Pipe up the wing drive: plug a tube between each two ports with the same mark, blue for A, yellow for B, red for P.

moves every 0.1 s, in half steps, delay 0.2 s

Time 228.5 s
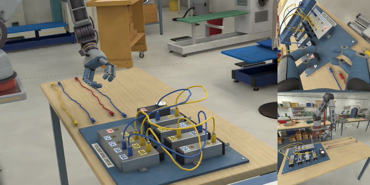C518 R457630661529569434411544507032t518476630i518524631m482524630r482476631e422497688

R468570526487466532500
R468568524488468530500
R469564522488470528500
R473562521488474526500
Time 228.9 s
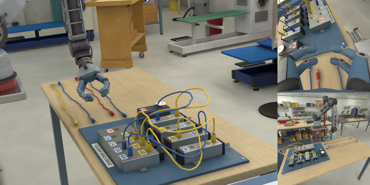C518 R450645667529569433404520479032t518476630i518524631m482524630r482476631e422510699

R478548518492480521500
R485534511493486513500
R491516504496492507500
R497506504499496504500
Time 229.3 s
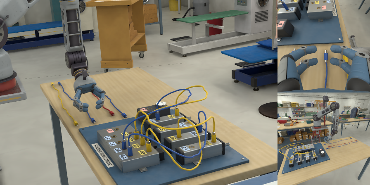C518 R444657671529568433407502462032t518476630i518524631m482524630r482476631e421520707

hold
hold
hold
R500514502500508500500t500503500i500498500m500499500r500502500
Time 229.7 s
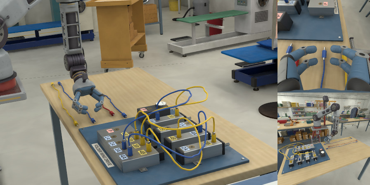C518 R444658671529568433409499459032t518476630i518524631m482524630r482476631e421521707

R497526505500514498500t500506500i500495500m500495500r500505500
R499528506500512498500i500495500
R498522502i500495500m500495500r500505500
R500520498i500495500m500495500r500505500
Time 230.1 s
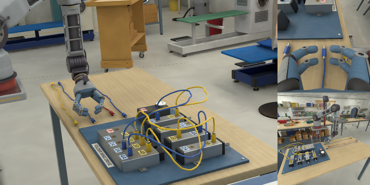C518 R443662672526568431406500465025t518481630i518521631m482521630r482479631e422524708

R500518500t500502500i500495500m500495500r500505500
R500514500t500502500i500495500m500495500r500505500
R500510500t500503500i500495500m500495500r500505500
Rt500504500i500495500m500495500r500505500
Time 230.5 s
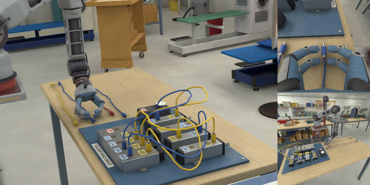C518 R443666672525568431406500466015t518484630i518515631m482515630r482485631e423528709

Rt500504500i500495500m500495500r500505500
Rt500504500i500495500m500495500r500505500
Rt500504500i500495500m500495500r500505500
Rt500504500i500495500m500495500r500505500
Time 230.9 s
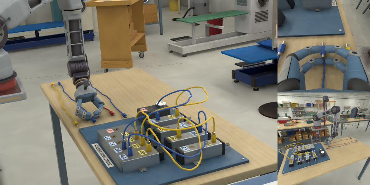C518 R443666672525568431406500466006t518488631i518510631m482510631r482490631e423529709

Rt500504500i500495500m500494500r500506500
Rt500504500i500495500m500499499r500502499
Rt500505500i500495500
Rt500505499
R500490500t500506499i500495498
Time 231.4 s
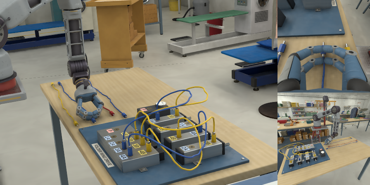C518 R443666672525568431406501466000t518492632i518505632m482508632r482491632e423528709

R500476500t500507498
R498448500500502500500t500504496i500492495m500494497r500506497
R499424494501506496500t500512489i500479484m500482488r500518488
R497398475506518483500t500520481i500468470m500471476r500529476
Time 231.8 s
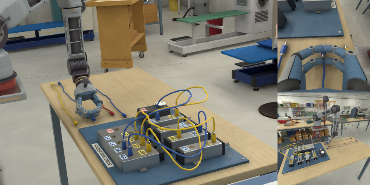C518 R443661672525568431406500466000t518494633i518506634m482509631r482491631e422524708

R497386456511534468500t500525476i500464460m500466466r500534466
R494380442517550457500i500464461
R493386433519558449500m500466467
R496400428517560446500i500464462
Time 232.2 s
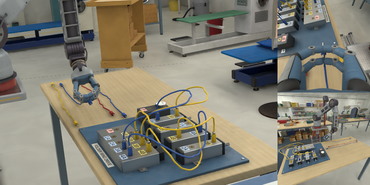C518 R443642666524569431403517483000t518495631i518504632m482507630r482493630e419508700

R502416429517562446500
R510438431517562446500
R516456432516562444500
R524478433516562444500
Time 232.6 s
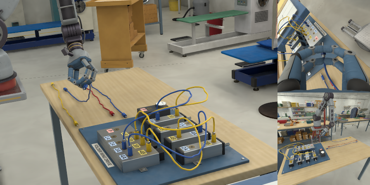C518 R442622652520570431418551528000t518495631i518504632m482507630r482493630e415487682

R528490434515562446500
R534502435515562446500
R536506436514562444500
R534508435512562443500
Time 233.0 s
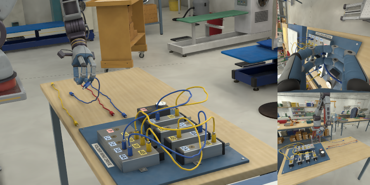C518 R448618636516571431470570564000t518495631i518504632m482507630r482493630e420481667

R532508435511562445500
R530510433513562446500
R531508431512562443500
R527506428512562443500
